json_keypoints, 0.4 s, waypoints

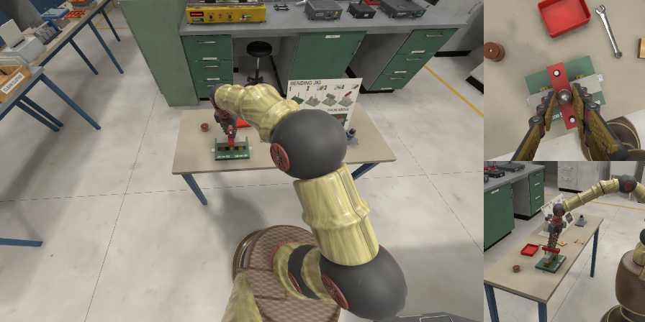R 595 314 918, 25 -3 -97, -12 -99 0, 28. Base. Camera 44 201 1558, 51 5 -86, 10 -100 0
{"arm": {"points": [565.0, 316.9, 1034.1, 597.4, 337.8, 917.9, 591.8, 289.7, 917.8]}, "base": [0.0, 0.0, 0.000]}

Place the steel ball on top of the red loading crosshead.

{"arm": {"points": [565.1, 316.6, 1038.2, 598.1, 341.2, 922.0, 591.6, 285.9, 921.8]}}
